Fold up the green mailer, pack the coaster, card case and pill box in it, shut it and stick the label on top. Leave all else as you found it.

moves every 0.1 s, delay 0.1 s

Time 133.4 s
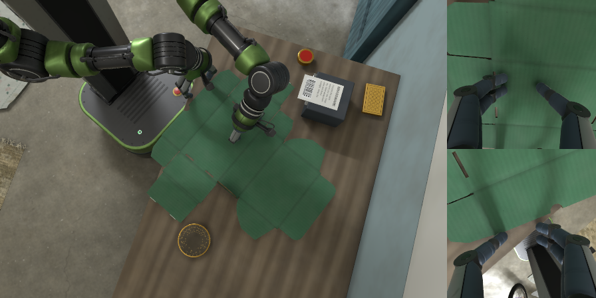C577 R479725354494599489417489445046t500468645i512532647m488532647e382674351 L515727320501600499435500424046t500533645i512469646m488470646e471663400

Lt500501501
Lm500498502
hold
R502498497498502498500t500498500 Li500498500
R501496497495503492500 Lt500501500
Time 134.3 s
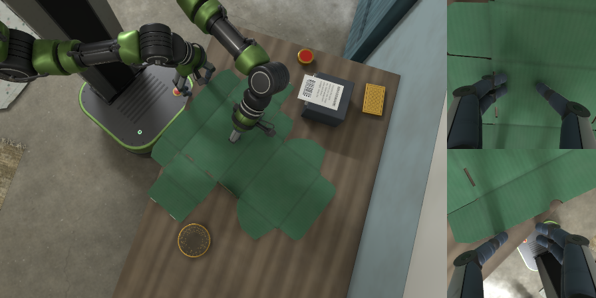C577 R479724354508598480413497451045t500469645i512531647m488532647e375674351 L515727320501600499435500424047t500533645i512468647m488470646e471663400

R506486494484504477500t500497501
R509485491484501478500 L496512504m500497502
R513484487486498479500
R519484481489495482500t500496501
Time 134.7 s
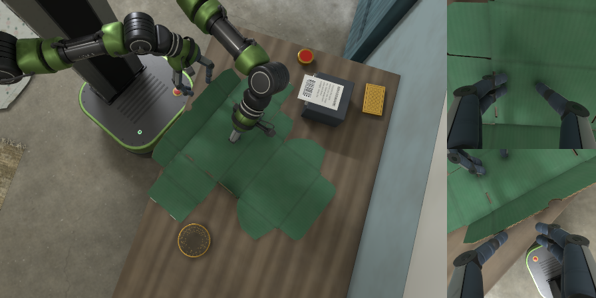C577 R481719352530588463413510452046t500468645i512531647m488532647e365674350 L515727320501600499435500424046t500532646i512469647m488469647e471663400

R525485476493493486500
R530490472496492492500
R533495470498492497500
R533502470498492501500 L497512504m500498501
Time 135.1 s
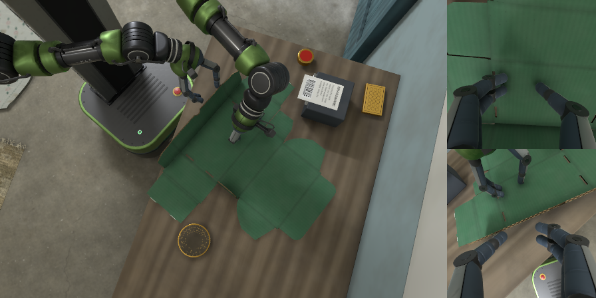C577 R489715345544580460419517445047t500468646i512531647m488532647e363674350 L515727320501600499435500424046t500532646i512469647m488469647e471663400

R532507471499493503500 Lt500501500
R528511475499495504500
R522513480500497504500
R515510487500498503500
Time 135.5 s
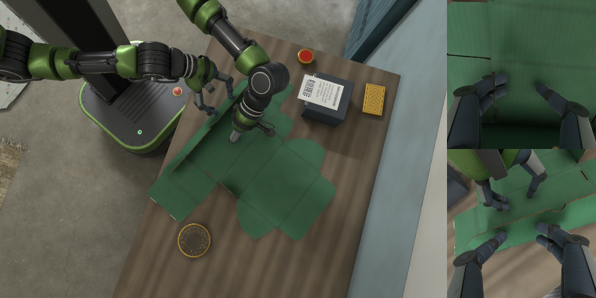C577 R498717337545581462422514439047t500467646i512531647m488532647e373674351 L515727320501600499435500424046t500532645i512469646m488469646e471663400

hold
Rt500498500 Lm500498502
hold
hold
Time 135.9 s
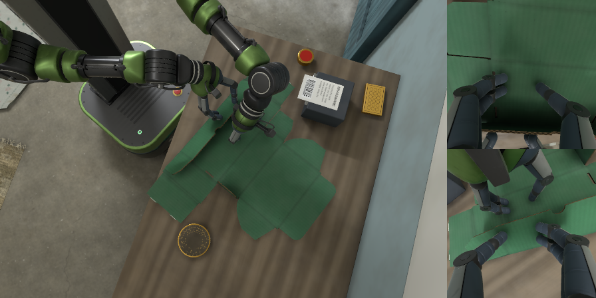C577 R501719335544582464423513437047t500468645i512531647m488532647e377674351 L515727320501600499435500424046t500532645i512469646m488469646e471663400

R490482503503502501500t500503501i500496500m500496500
R477466507505504503500t500511500i500488500m500488500
R462460505507503504500t500512500i500488500m500488500
R451465498507502503500t500513500i500488500m500488500 Li500499501
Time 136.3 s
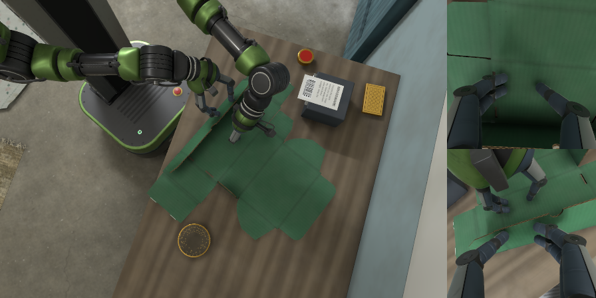C577 R497713336542584466422514439035t500473646i512525647m488525647e375674351 L515727320501600499435500424046t500532645i512469646m488469646e471663400

R443478487507500501500t500507498i500496499m500495499
R438490478506498499500t500518493i500486495m500486495 Lt500500501
R436500471505497498500t500527486i500478491m500478491 Lm500497502
R437507466505496497500t500499501i500500501m500500501
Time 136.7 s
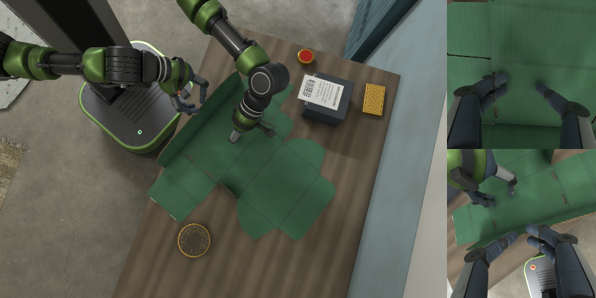C577 R479707332541587472422518440006t500489642i512512644m488513644e361674353 L515727320501600499435500424046t500532645i512469647m488469646e471663400

R440514463505496496500t500502500i500498500m500497500 Lt500501501
R445520461505496494500t500487507i500509504m500509504 Lm500498502
R452527462505496494500
R461532463504496494500
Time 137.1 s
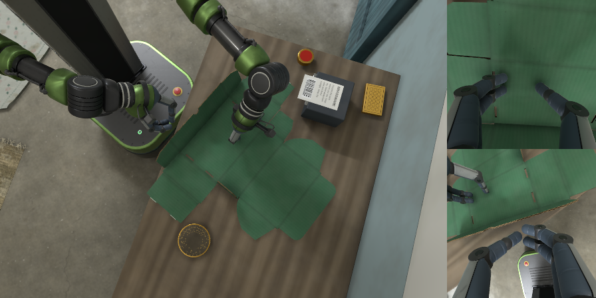C577 R460711320546586479426525437004t500490643i512510645m488511645e348671363 L515727320501600499435500424046t500532646i512469647m488468647e471663400

R476534465503497496500
R490534466502499497500i500501501
R501525465501499498500 Lt500502501
R507514464502499498500 Li500499500
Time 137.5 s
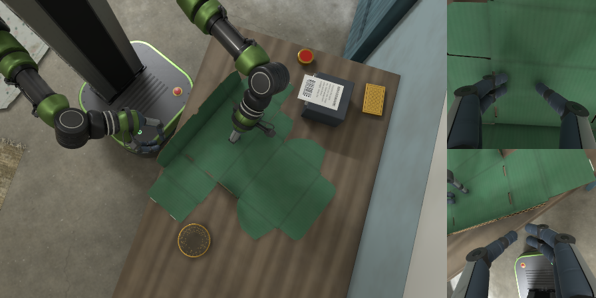C577 R453722309551584484430531436013t500485645i512514646m488514646e353671370 L515727320501600499435500424046t500532646i512469647m488469647e471663400

R511505465504497498500
R513501467507494498500
R515500471512491498500 Lt500502500
R517498475516488499500
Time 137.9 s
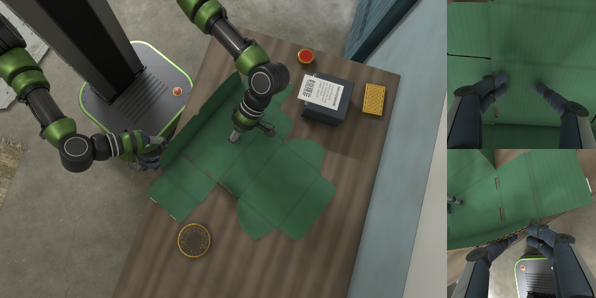C577 R456724298554584491433536435013t500485645i512515647m488514646e362673363 L515727320501600499435500424046t500532646i512469647m488469647e471663400

R521496481518486502500
R526494486518485506500
R530494493518485509500
R532494499516486511500
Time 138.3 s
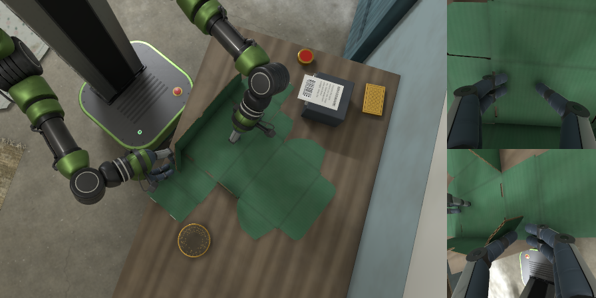C577 R462724293552584515442547434013t500485645i512515647m488514646e374674346 L515727320501600500435501424046t500532645i512469647m488469647e471663400

R533494508514488512500t500499501
R533494515512489513500t500498501 Lt500502501
R529496523508489511500
R523498528505488507500
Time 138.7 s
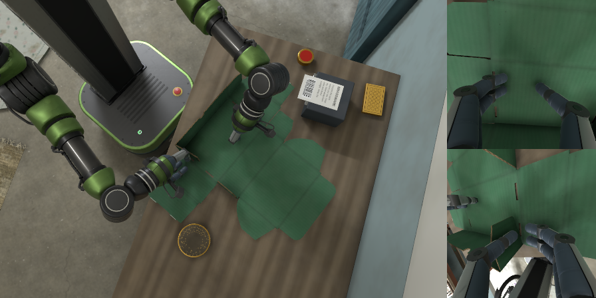C577 R472722296537586534445550433013t500485646i512515647m488514646e387671332 L515727320501600500435501424046t500532645i512469647m488469647e471663400

R515500531501487504500
R509501531499487503500
R504502530496489503500
R501502527495492504500 Lm500498501
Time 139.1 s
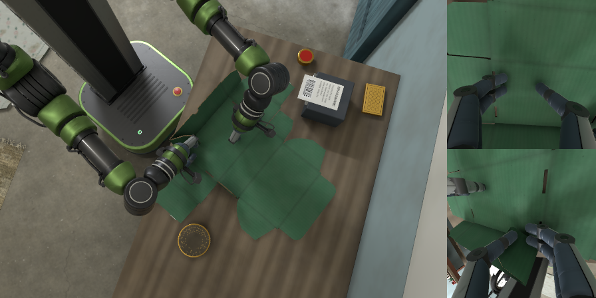C577 R477722305527587540452548427013t500484646i512515647m488514646e393669329 L515727320501600500435500424046t500532645i512469647m488469647e471663400

R499501520496495503500
Rt500499500 Lt500503501
Rt500500499
hold
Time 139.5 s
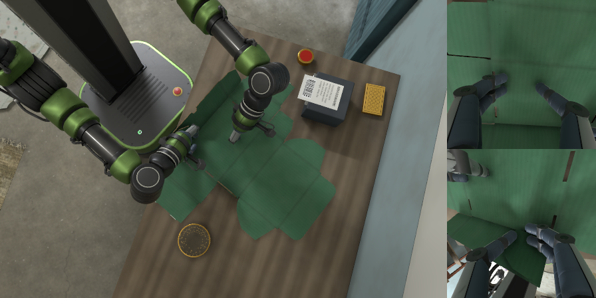C577 R477722311522590538455544422015t500483646i512515647m488515646e392670332 L515727320501600499435500424046t500532645i512469646m488469646e471663400

Rt500501500
Rm500499501 Lm500498502
hold
hold
Rm500499500
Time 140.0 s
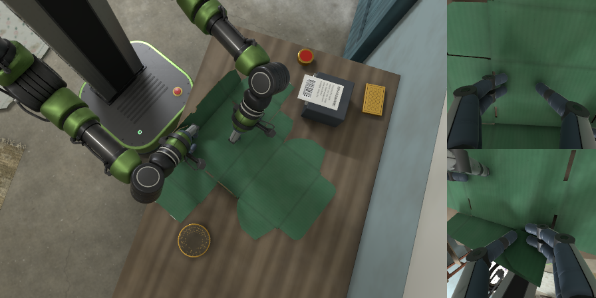C577 R477722311522590538455544422014t500484646i512515647m488515647e392670333 L515727320501600499435500424046t500532645i512469646m488469646e471663400

R502500499
R507495490503504498500
R513488481505507497500
R514475477505508497500
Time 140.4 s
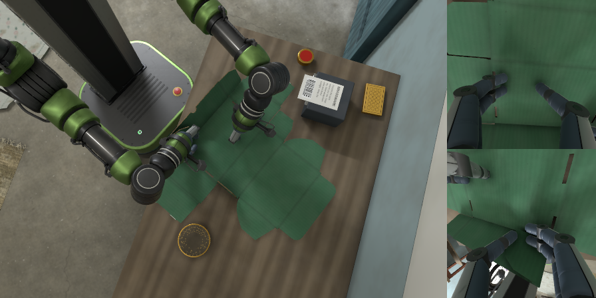C577 R478722310523589539454545424013t500484646i512515647m488514647e393670332 L515727320501600499435500424046t500532645i512469646m488469646e471663400

R510464479503506497500
R501456482500505499500
R489456482495504501500
R474467477489506503500
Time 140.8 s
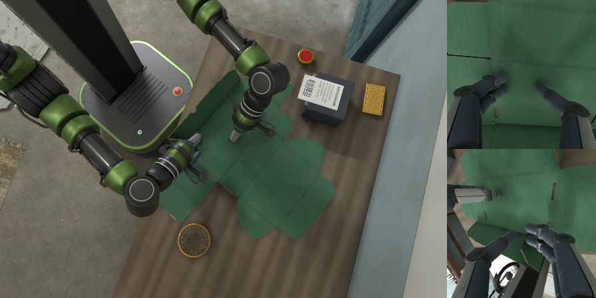C577 R481710303529587539450549428013t500484646i512515647m488514647e394669328 L515727320501600499435500424046t500532645i512469646m488469646e471663400

R463481470485507504500
R459495461484507505500
R461504454486505505500
R466511446490503505500
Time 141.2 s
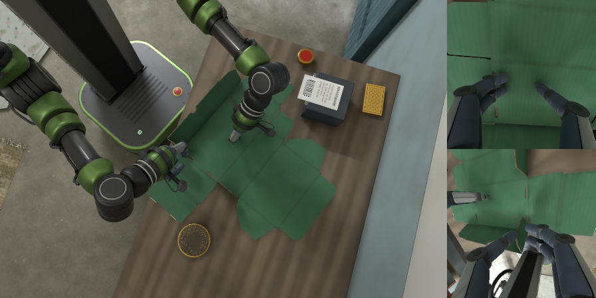C577 R470704292527593524443535426013t500484646i512515647m488514647e389670331 L515727320501600499435500424046t500532645i512469647m488469646e471663400

R471517441493501504500
R475521440495500504500
R478525444496498504500
R481533456498494505500
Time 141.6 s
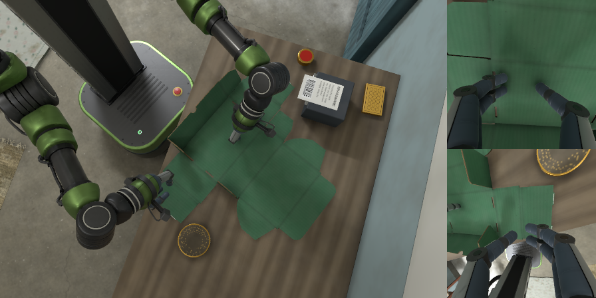C577 R460710274523596516441527424013t500484646i512515647m488514647e389669325 L515727320501600499435500424046t500532645i512469647m488469646e471663400

R486540469500491505500
R491540483501491505500
R495534493501492504500
R500525500501494502500
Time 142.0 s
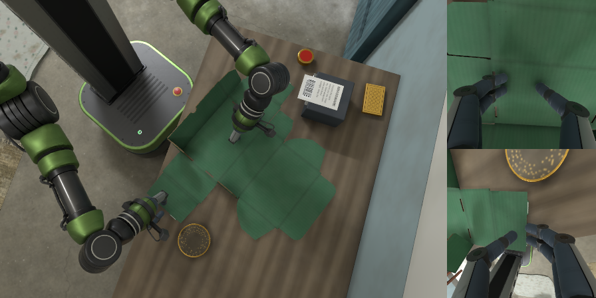C577 R456722264517597518446524420013t500484646i512515647m488514647e393664314 L515727320501600499435500424046t500532645i512469647m488469646e471663400

R503516505500495501500
R507509508500495500500
R508504510
R507502509500497500500m500501500
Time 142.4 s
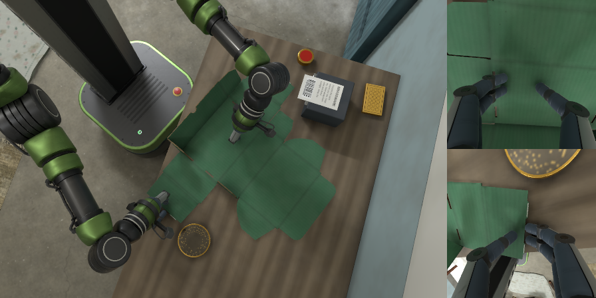C577 R456727265515597519451524417013t500484646i512514647m488513646e395663312 L515727320501600499435500424046t500532645i512469647m488469646e471663400

Rm500502500
hold
Rm500501500 Lm500498502
Ri500496499
Lt500504501
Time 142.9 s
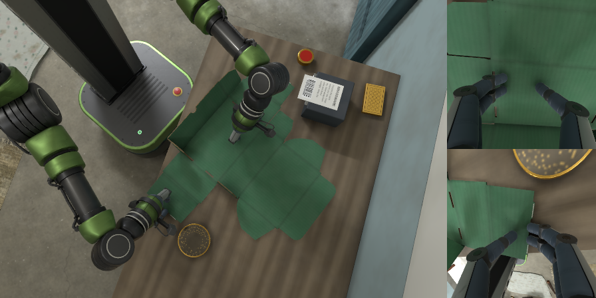C577 R457727266514597519452524416015t500484646i512518647m488515646e396663312 L515727320501600499435500424046t500532645i512469647m488468647e471663400

Ri500495499
hold
R501502502i500494499
R501501501i500493499
R500500501
R500499501501499499500i500493499
R500498501502498498500i500493499 Lt500504501
R500497501503497497500i500492499
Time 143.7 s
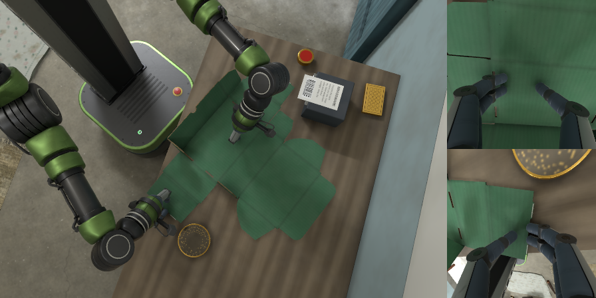C577 R457727266515597519452524416014t500484646i512516647m488515646e396663312 L515727320501600499435500424046t500532645i512469647m488469647e471663400

R500496501502496495500
R499495502501496489500i500492498
R497496503499496484500
R496496503497496480500i500491497
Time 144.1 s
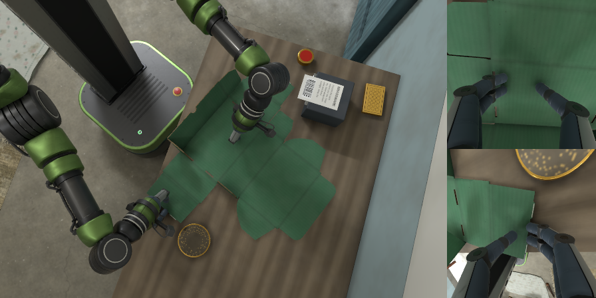C577 R457726266519596522456528414014t500484646i512516648m488515646e395662311 L515727320501600500435500424046t500532645i512469647m488469647e471663400

R496497503496496478500i500491496
R497497503495496477500i500490496
R497498503495497478500i500490495
R498498503495501481500
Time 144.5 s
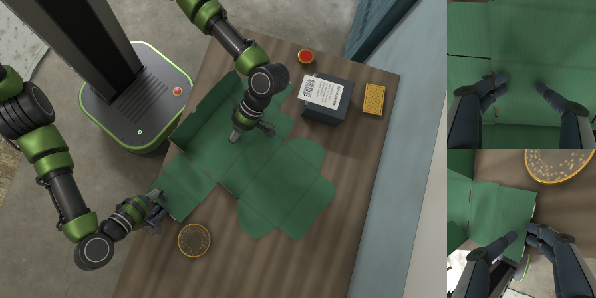C577 R456725266539590519467533412014t500484646i512516648m488515646e390665315 L515727320501600500435500424046t500532645i512469647m488469647e471663400

R499498504497506484500i500490496 Lt500505501
R501497505500512488500
R502496506502515492500
R502496505503512495500 Li500500501
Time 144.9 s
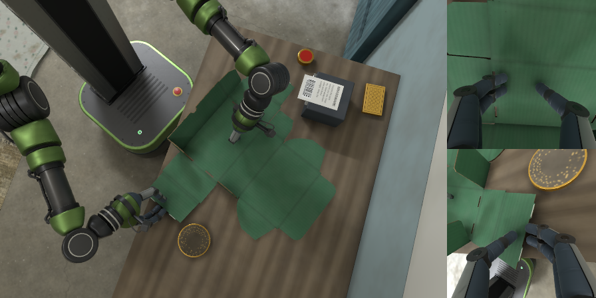C577 R455724266556582513469535412013t500484646i512514646m488515646e385668321 L515727320501600500435500424046t500532645i512469647m488469647e471663400

hold
hold
Li500499500
Lm500498501
